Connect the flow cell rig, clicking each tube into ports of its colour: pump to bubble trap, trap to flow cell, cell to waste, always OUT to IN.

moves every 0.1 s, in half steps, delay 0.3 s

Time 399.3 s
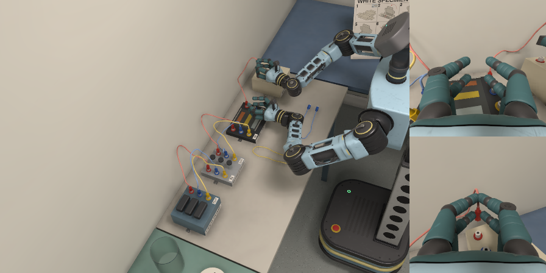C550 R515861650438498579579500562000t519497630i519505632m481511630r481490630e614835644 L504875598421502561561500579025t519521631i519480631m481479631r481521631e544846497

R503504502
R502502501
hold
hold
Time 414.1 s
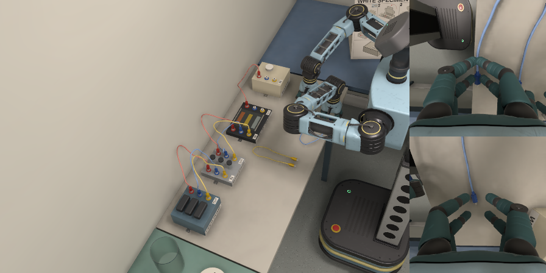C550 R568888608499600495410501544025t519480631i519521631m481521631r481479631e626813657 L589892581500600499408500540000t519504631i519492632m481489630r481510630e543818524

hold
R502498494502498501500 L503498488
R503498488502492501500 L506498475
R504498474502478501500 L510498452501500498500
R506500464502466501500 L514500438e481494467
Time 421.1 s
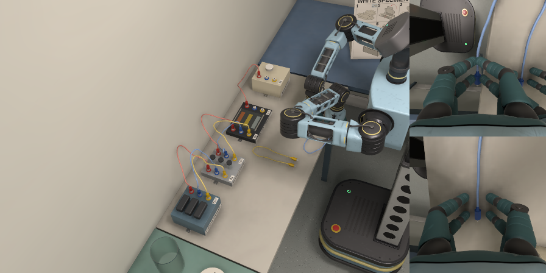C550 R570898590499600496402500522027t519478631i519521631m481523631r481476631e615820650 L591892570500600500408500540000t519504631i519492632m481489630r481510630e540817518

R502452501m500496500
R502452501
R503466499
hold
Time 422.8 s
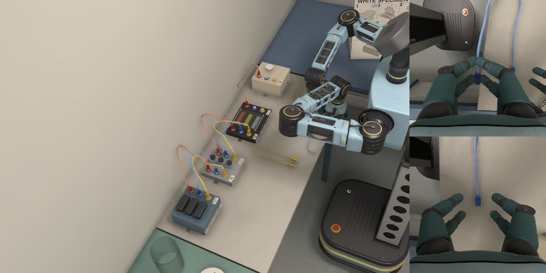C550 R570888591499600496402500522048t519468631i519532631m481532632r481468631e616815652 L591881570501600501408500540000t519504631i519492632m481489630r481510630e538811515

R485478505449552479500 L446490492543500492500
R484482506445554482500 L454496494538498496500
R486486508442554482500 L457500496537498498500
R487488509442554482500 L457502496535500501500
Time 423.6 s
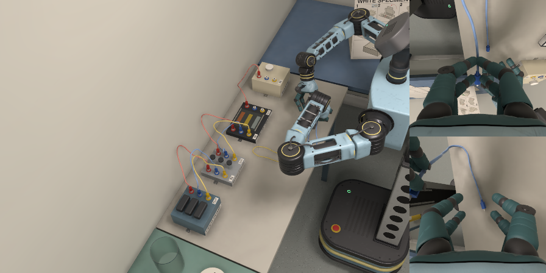C550 R567879591503586449424535555048t519468631i519532631m481533632r481468631e630820658 L573868570512587547409490541000t519504631i519492632m481489630r481510630e535814475

R491496506446556496500 L449506498545510522500
R493496503448558503500 L444506498548514533500
R494494501457556508500 L439506499551518542500
R497494498468552513500 L439504499550522551500
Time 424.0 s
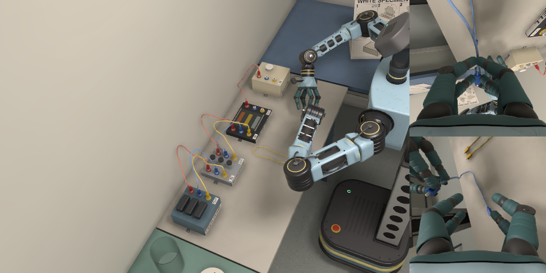C550 R564878592491568427443557560048t519468631i519532631m481533632r481468631e641826660 L567868570510577563411479540000t519504631i519492632m481489630r481510630e540818461

R498494496482548517500 L442500498546526558500
R498492492493542522500 L445496501541528562500
R499492490501536524500 L448494503537528564500
R499490490509530527500 L451492502534530566500
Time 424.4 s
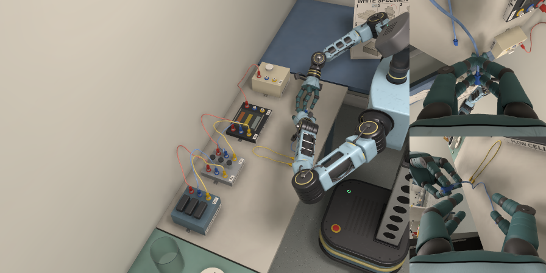C550 R562876592464545418462573557048t519468631i519532631m481533632r481468631e653830661 L557869571504557582421452538000t519504631i519492632m481489630r481510630e546821451

R499492490513526527500 L456488503531530567500
R500490488518522528500 L458486502527532569500
R499492487522520528500 L463484502524532570500
R500490486527516532500 L465482503521532571500
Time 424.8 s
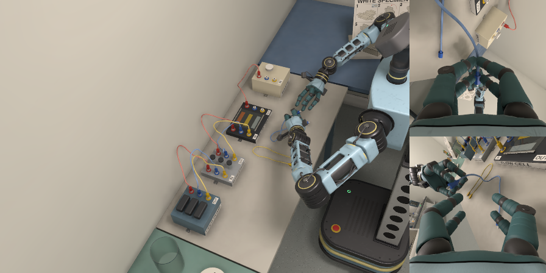C550 R561875591438535430467570563048t519468631i519532631m481533632r481468631e661830660 L546868571502535594455416532000t519504631i519492632m481489630r481510630e548822448

R500490486532514532500e485490505 L466478505521532571500
R500490486529514533500e488504500 L466476505521532571500
R499494487527516532500e488514497 L469474504522532569500
R500494486522518533500 L472472503520532570500
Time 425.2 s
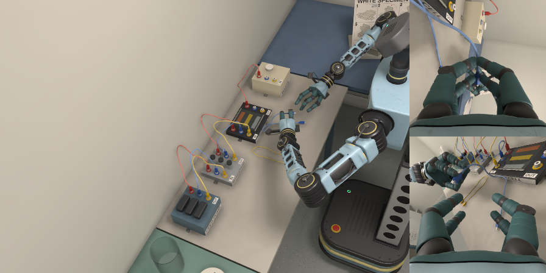C550 R560874590425531442465555575048t519468631i519532631m481533632r481468631e662829660 L539865572509522597499403523000t519504631i519492632m481489630r481510630e547823449

R499496487520520532500 L473472504520534570500
R499496487519522533500 L476468504520534570500
R499496487519522533500 L478466505518536568500
R499498487518522535500 L479462503517536570500e478486534
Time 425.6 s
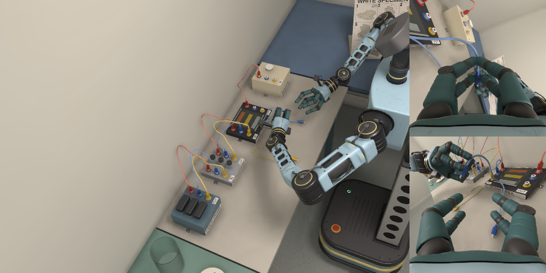C550 R560872588416526452463537585048t519468631i519532631m481533632r481468631e660830660 L534861573518516597536407509000t519504631i519493632m481489630r481510630e545823452

R497498486520522536500 L481460504515538569500e477480535
R495502490521522535500 L485456505512540567500e476472537
R494504491520522532500 L487452506507542566500
R494508498521524530500 L487442509503544566500
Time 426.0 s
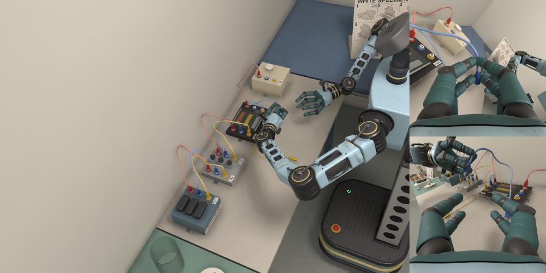C550 R559871586406511467470518593048t519468631i519532631m481533632r481468631e657837658 L530855574533517593573433486000t519503631i519493632m481489630r481510630e542822457

R493512503521524523500 L486432508501544565500
R494516510513524509500 L483424508502534563500
R491516513502520494500 L482422505505522555500
R491512513495514485500 L483434504504510538500
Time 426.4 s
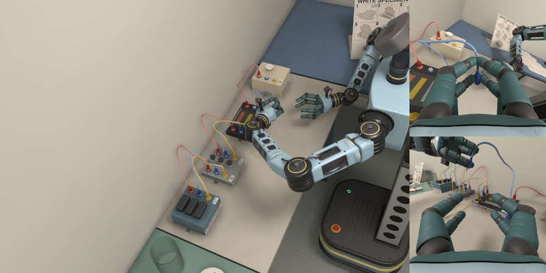C550 R557872585402496480480502598048t519468631i519532631m481533632r481468631e653846653 L527848575546527584587467463000t519504631i519493632m481489630r481510630e539817463

R494508510494508484500 L487448501504504519500
R497504505496504488500 L492452502
L497448501e500478504
L502442501500500500500e501474503
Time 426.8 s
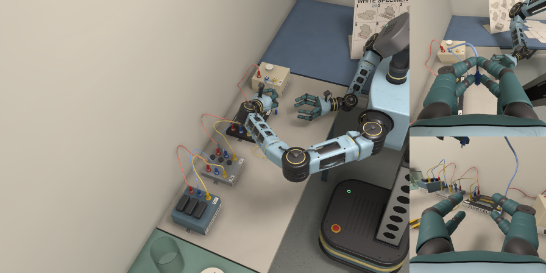C550 R555874588400495492492497600048t519468631i519532631m481533632r481468631e652850650 L524836576548542577586497449000t519504631i519493632m481489630r481510630e537809467

L504438500e501474503
L504438500e499472509
L503442499e500476507
R502500501 L501444498
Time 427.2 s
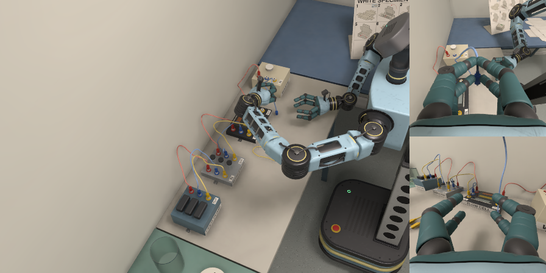C550 R555875589400500494494499600048t519468631i519532631m481533632r481468631e652850651 L523827576547543577585500448000t519504631i519493632m481489630r481510630e537806468

L501446498
L503450499
L503452499
L503454499
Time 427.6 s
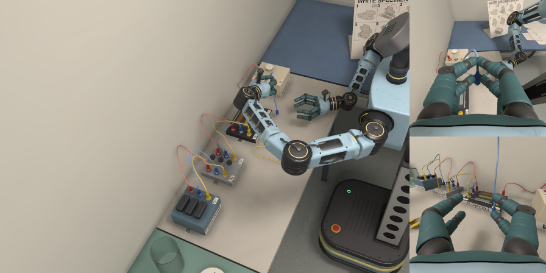C550 R555875588400500494494499600048t519468631i519532631m481533632r481468631e652850651 L523819576547543577585499448000t519504631i519493632m481489630r481510630e537801468

L503454499
L503456499
L503460499
L503464499
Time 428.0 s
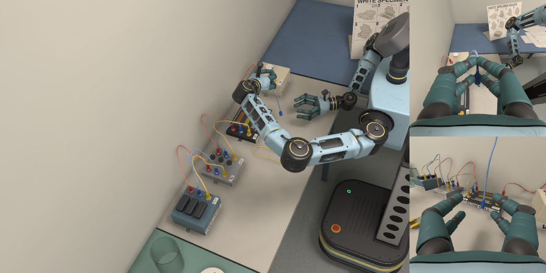C550 R555875589400500494494499600048t519468631i519532631m481533632r481468631e652850651 L523809576547543577585499448000t519504631i519493632m481489630r481510630e537799469

L503470499
L503480499
hold
hold
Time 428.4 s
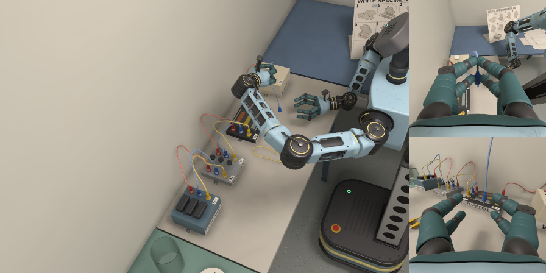C550 R555875589400500494494499600048t519468631i519532631m481533632r481468631e652850651 L523802576547543577585499448000t519504631i519493632m481489630r481510630e537796470

hold
hold
hold
hold
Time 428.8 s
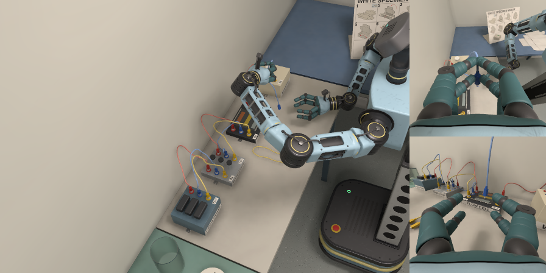C550 R555875589400500494494499600048t519468631i519532631m481533632r481468631e652850651 L523800576547543577585499448000t519504631i519493632m481489630r481510630e537796471

hold
R503498502
hold
hold
hold
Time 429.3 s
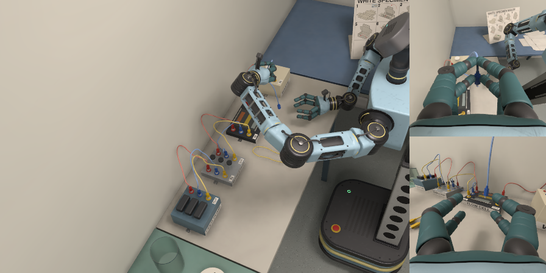C550 R555875589400500494494499600048t519468631i519532631m481533632r481468631e652850651 L523800576547543577585499448000t519504631i519493632m481489630r481510630e537796471

R501500498
hold
R494496501498500499500t500505500i500495500m500495500r500505500
R482488510494502498500
R466482516490502496500t500505500i500495500m500494500r500505500
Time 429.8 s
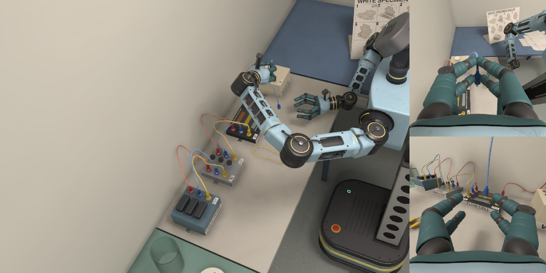C550 R555875589400500494494499600048t519468631i519532631m481533632r481468631e652849651 L523800576547543577585499448000t519504631i519493632m481489630r481510630e537796471

R455482519489502495500t500505500i500495500m500494500r500506500
R448480519489502495500t500502500i500498500m500498500r500502500
R444480521489504495500t500509498i500486497m500485496r500514496 Li500545459
R447482516t500502500i500497500m500498500r500502500
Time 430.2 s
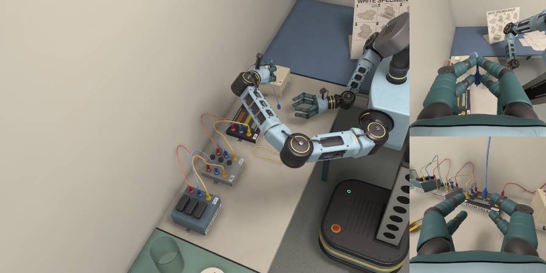C550 R552874590400501494494502600040t519472631i519528631m481528632r481472631e651849651 L523800576547543577585500448000t519504631i519493632m481489630r481510630e537796471

R454490509t500511497i500484495m500483494r500517495
R465496503498500499500t500498501i500504501m500504501r500496501
R477498499
R488500500
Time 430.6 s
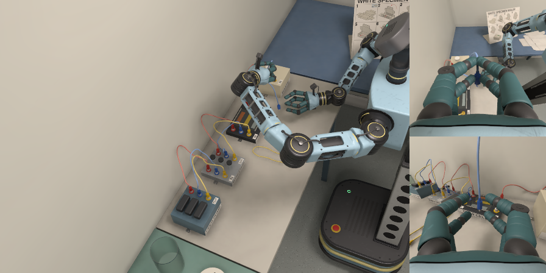C550 R543871594400504496496509600024t519479630i519519630m481519630r481481630e646848651 L523800576547543577585499448000t519504631i519493632m481489630r481510630e537796471

R496498500
hold
hold
hold
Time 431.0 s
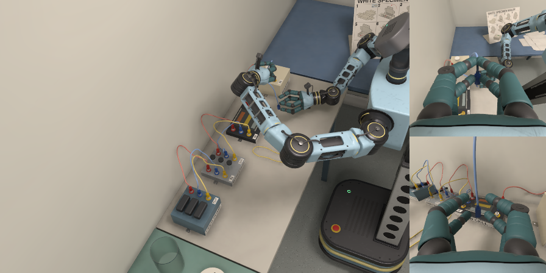C550 R537871594400504496496509599028t519478631i519522631m481521631r481479631e643849650 L523800576547543577585499448000t519504631i519493632m481489630r481510630e537796471

R498500499503496488500t500503499i500496499m500495499r500504499
R493502500505490477500t500512496i500482494m500481494r500518494e480460523
R491502499506486468500t500505499i500492498m500492498r500507498e469438530
R490502501507486467500t500497501i500503501m500504501r500497501e461426532 L503498499
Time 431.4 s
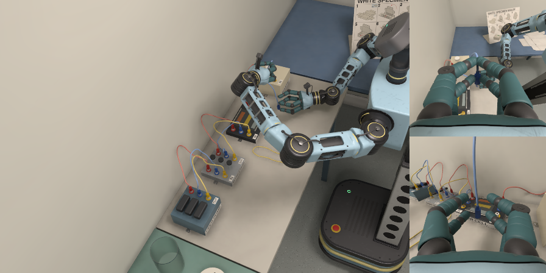C550 R537871594400504496496509599030t519477631i519523631m481523631r481477631e643849650 L523800576547543577585499448000t519504631i519493632m481489630r481510630e537796471

R484504499504490474500i500508503r500492503e459440519
R478504498502494485500e462462507
R479506496e468480498
R484504499e476488497
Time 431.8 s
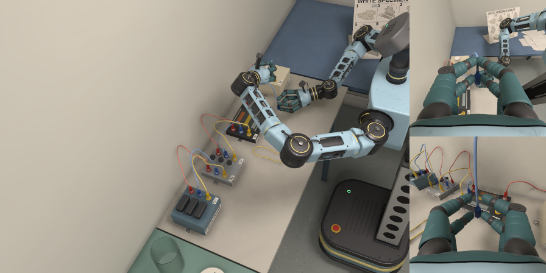C550 R535872594403521489491507599019t519481630i519516629m481516630r481484629e639841654 L523800576547543577585499448000t519504631i519493632m481489630r481510630e537796471

R491502499e485492498
hold
hold
hold
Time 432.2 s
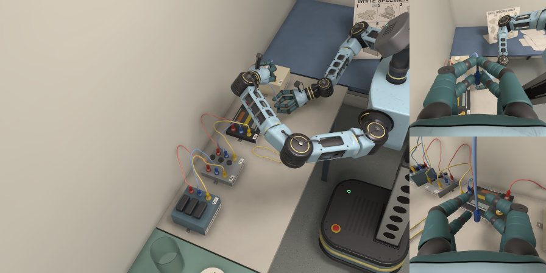C550 R532873594404526488489507599025t519479631i519520631m481520631r481480631e633836655 L523800576547543577585499448000t519504631i519493632m481489630r481510630e537796471

Rt500504500i500496500m500496500r500504500
hold
Rt500504500i500496500m500496500r500504500
Rt500504500i500496500m500496500r500504500
Rt500504500i500496500m500496500r500504500
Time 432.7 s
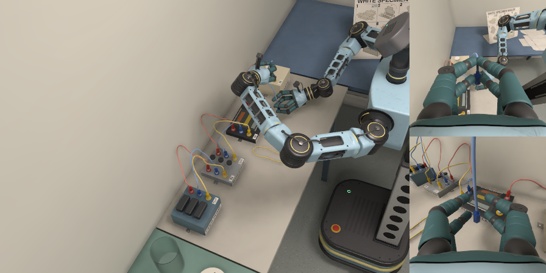C550 R531873594404526488489507599022t519481631i519518631m481519631r481482631e632835655 L523800576547543577585499448000t519504631i519493632m481489630r481510630e537796471

Rt500504500i500496500m500496500r500504500
Rt500504500i500496500m500496500r500504500
Rt500504500i500496500m500496500r500504500
Rt500504500i500496500m500496500r500504500
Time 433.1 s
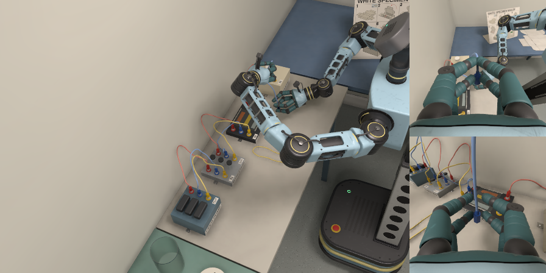C550 R531873594404526488489507599012t519486631i519514631m481514631r481486631e632835655 L523800576547543577585499448000t519504631i519493632m481489630r481510630e537796471

Rt500504500i500496500m500496500r500504500
Rt500504500i500496500m500496500r500504500
Rt500504500i500496500m500496500r500504500
Rt499500500i500499500m500499500r500501500
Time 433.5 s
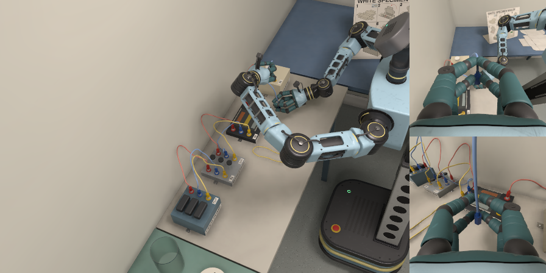C550 R531873594404526488489507599002t519491631i519509631m481510631r481491631e632835655 L523800576547543577585499448000t519504631i519493632m481489630r481510630e537796471

Rt500508496i500487494m500487494r500513494
Rt500504499i500494498m500494498r500506498
Rt500507497i500490495m500490495r500510495
Rt500503499i500495498m500496498r500504498
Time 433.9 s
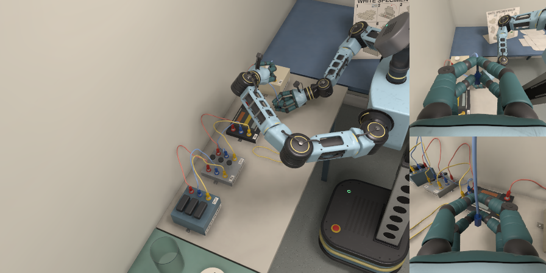C550 R531873594404526488489507599000t518493631i519507631m481507631r481493631e632835655 L523800576547543577585499448000t519504631i519493632m481489630r481510630e537796471

Rt500502499i500496498
hold
Rm500496498r500504498
hold
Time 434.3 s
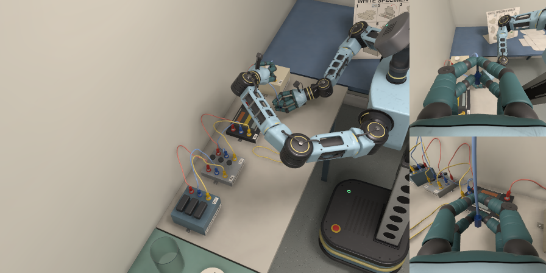C550 R531873594404526488489507599000t519494631i519506631m481506631r481494631e632835655 L523800576547543577585499448000t519504631i519493632m481489630r481510630e537796471

hold
Ri500496498
Rt500502499
Rm500497499
Rt500501499i500497499m500498499r500502499
Rt500495500i500504500m500504500r500495500
Rt500487500i500512500m500512500r500487500
Rt500486500i500515500m500514500r500485500
hold
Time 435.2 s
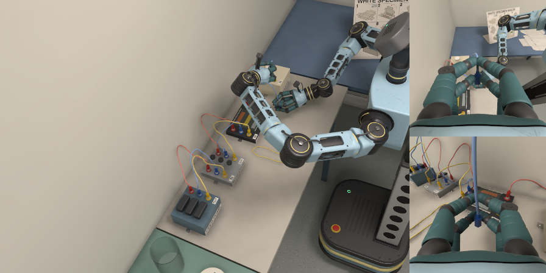C550 R531873594404526488489507599000t519494631i519507631m481507631r481494631e632835655 L523800576547543577585499448000t519504631i519493632m481489630r481510630e537796471

Ri500506500r500495500
hold
hold
R507496500t500501500i500499500m500500501
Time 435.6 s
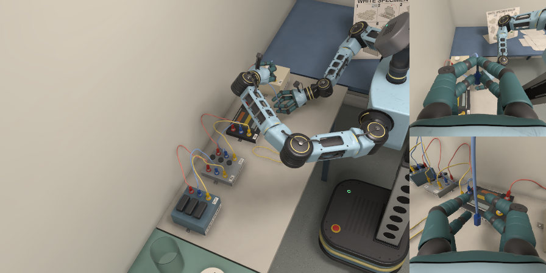C550 R531873594404526488489507599025t519479631i519520631m481520631r481479631e632835655 L523800576547543577585499448000t519504631i519493632m481489630r481510630e537796471

R518494502e502484508
R533490504e508472514
R549486505e517466518
R555484507e521464518
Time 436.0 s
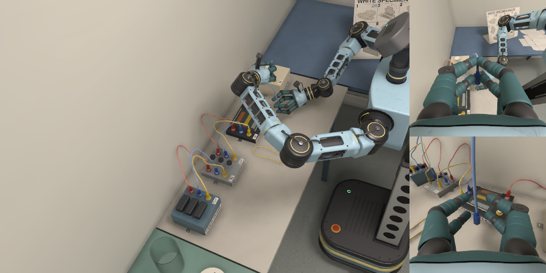C550 R532873594404526488489507599026t519479631i519521631m481521631r481479631e633835655 L523800576547543577585499448000t519504631i519493632m481489630r481510630e537796471

R553486506e523468517
R542490505e516472512
R525494502
hold
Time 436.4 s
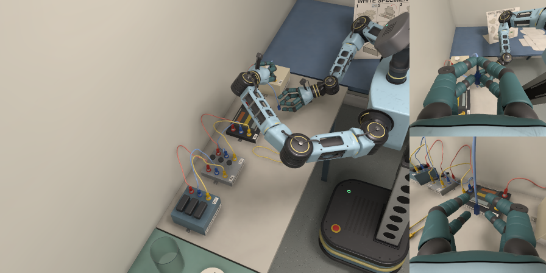C550 R539870595404526488489507599025t519479631i519520631m481521632r481479631e635830658 L523800576547543577585499448000t519504631i519493631m481489630r481510630e537796471

hold
R503498499
hold
Rt500497500i500503500m500502499r500498500
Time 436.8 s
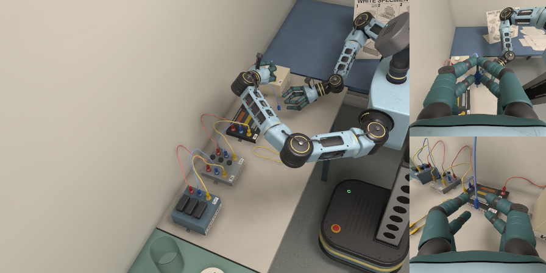C550 R543870595404526488489507599025t519479631i519520631m481521632r481479631e637827659 L523800576547543577585499448000t519504631i519493631m481489630r481510630e537796471

R496502500500496507500
R489508498500494512500
R482514495499490516500m500501500
R477516495499490516500
R474512493499492513500
R473508494
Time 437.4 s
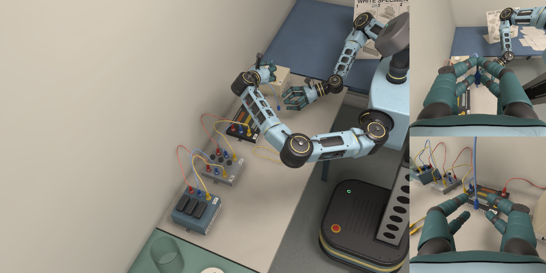C550 R542870595404523486487507599030t519477631i519523631m481523631r481477631e638827659 L523800576547543577585499448000t519504631i519493631m481489630r481510630e537796471

R475504494
R483502496
R490502496
hold
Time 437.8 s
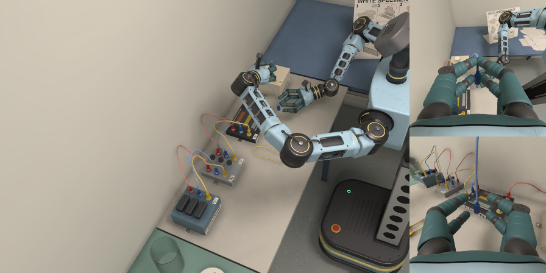C550 R538872594403515481482506598031t519477631i519523631m481523631r481477631e635831657 L523800576547543577585499448000t519504631i519493631m481489630r481510630e537796471

hold
R503498499
hold
hold
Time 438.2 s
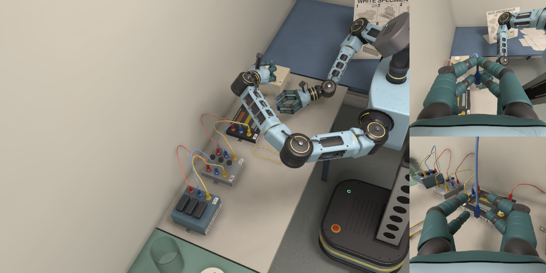C550 R535873593403515481482506598031t519477631i519523631m481523631r481477631e633832657 L523800576547543577585499448000t519504631i519493631m481489630r481510630e537796471

R503500499500502500500t500503500i500495499m500495499r500504499
R502502497499504502500t500513496i500479493m500479493r500520493
R502502497499506502500t500506499i500491498m500491498r500509498
R500502496499508502500t500516494i500476490m500476490r500524490
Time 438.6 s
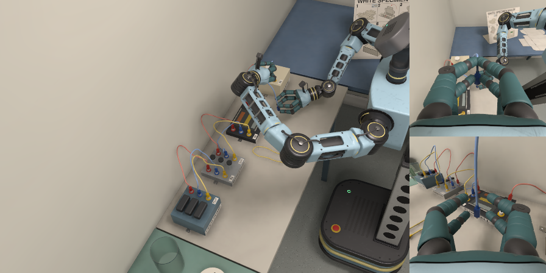C550 R535873593403515481482506598031t519477631i519523631m481523631r481477631e633832657 L523800576547543577585499448000t519504631i519494631m481489630r481510630e537796471

R492502495t500494503i500510504m500510504r500490504
R484502495t500492503
R483500496i500516505m500514504
R488500497
